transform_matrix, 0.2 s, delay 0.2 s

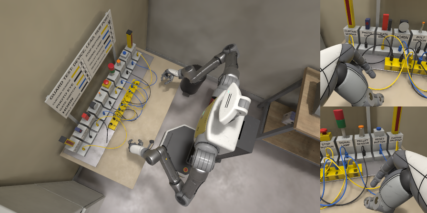R 463 -271 181, 25 52 -82, 90 -43 0, 12, tips 15 30 135, 17 70 135, 7 47 80, -11 43 71. L 462 241 182, 24 -52 -82, -90 -43 0, 21, tips 14 -24 134, 16 -77 135, 7 -46 80, -11 -44 71. Base. Camera 341 439 1580, 4 -34 -94, -91 -40 10
right matrix: 0.349 0.904 0.246 0.463 0.738 -0.427 0.522 -0.271 0.577 -0.001 -0.817 0.181; gripper: 0.012; thumb: 0.015 0.030 0.135; index: 0.017 0.070 0.135; middle: 0.007 0.047 0.080; ring: -0.011 0.043 0.071
left matrix: 0.348 -0.905 0.245 0.462 -0.743 -0.426 -0.517 0.241 0.572 -0.002 -0.820 0.182; gripper: 0.021; thumb: 0.014 -0.024 0.134; index: 0.016 -0.077 0.135; middle: 0.007 -0.046 0.080; ring: -0.011 -0.044 0.071
base: 0.000 0.000 0.000

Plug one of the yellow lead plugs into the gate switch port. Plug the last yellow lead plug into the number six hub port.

done
